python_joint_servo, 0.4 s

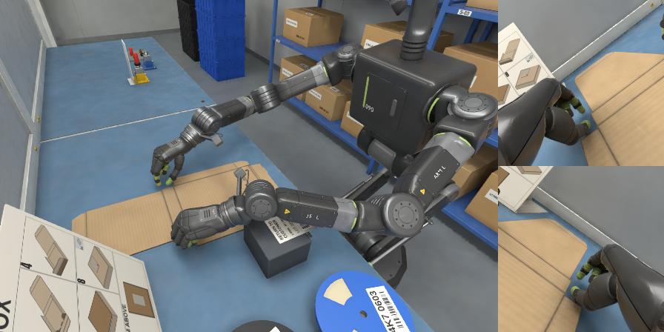R joints 73 19 -53 59 37 -37 26, 784 -115 819, 39 20 -90, 89 17 42, 5, tips 16 33 123, 15 63 125, 6 44 74, -10 40 66, -21 39 60. L joints 70 17 -47 60 33 -40 24, 782 109 819, 39 -19 -90, -89 17 -42, 5, tips 15 -34 123, 15 -64 126, 6 -44 75, -10 -40 66, -21 -39 59. Torso joints 180. Base. Camera 828 555 1386, -34 -70 -62, -91 42 2
right.servo_j([1.269, 0.336, -0.922, 1.029, 0.649, -0.649, 0.450])
right.gripper.move(0.005)
right.move_thumb(0.016, 0.033, 0.123)
right.move_index(0.015, 0.063, 0.125)
right.move_middle(0.006, 0.044, 0.074)
right.move_ring(-0.010, 0.040, 0.066)
right.move_little(-0.021, 0.039, 0.060)
left.servo_j([1.230, 0.298, -0.829, 1.039, 0.584, -0.691, 0.411])
left.gripper.move(0.005)
left.move_thumb(0.015, -0.034, 0.123)
left.move_index(0.015, -0.064, 0.126)
left.move_middle(0.006, -0.044, 0.075)
left.move_ring(-0.010, -0.040, 0.066)
left.move_little(-0.021, -0.039, 0.059)
torso.move(0.180)
base.move(0.000, 0.000, 0.000)

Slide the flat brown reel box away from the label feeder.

right.servo_j([1.260, 0.348, -0.918, 1.063, 0.634, -0.666, 0.467])
right.gripper.move(0.013)
right.move_thumb(0.015, 0.026, 0.125)
right.move_index(0.015, 0.064, 0.125)
left.servo_j([1.230, 0.317, -0.858, 1.069, 0.581, -0.696, 0.449])
left.gripper.move(0.014)
left.move_thumb(0.015, -0.024, 0.126)
left.move_index(0.015, -0.065, 0.126)
left.move_middle(0.006, -0.044, 0.074)
torso.move(0.179)
